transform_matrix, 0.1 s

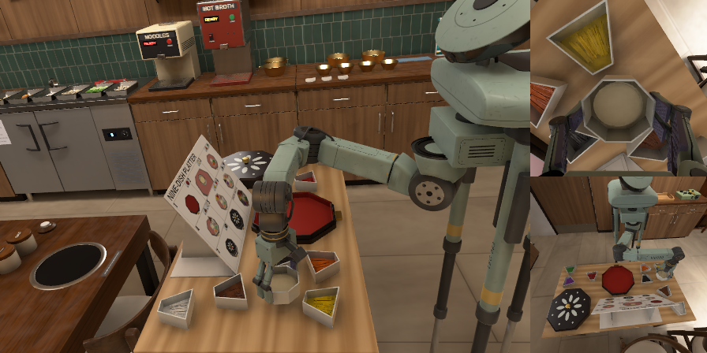R 627 209 67, 0 0 -100, 65 76 0, 91. Base. Camera 528 910 731, 13 -88 -46, -99 -10 -10
matrix: -0.761 0.649 0.001 0.627 0.649 0.761 -0.003 0.209 -0.003 -0.002 -1.000 0.067; gripper: 0.091
base: 0.000 0.000 0.000

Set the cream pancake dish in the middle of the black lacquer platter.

matrix: -0.754 0.657 0.000 0.626 0.657 0.754 -0.005 0.183 -0.003 -0.004 -1.000 0.085; gripper: 0.078
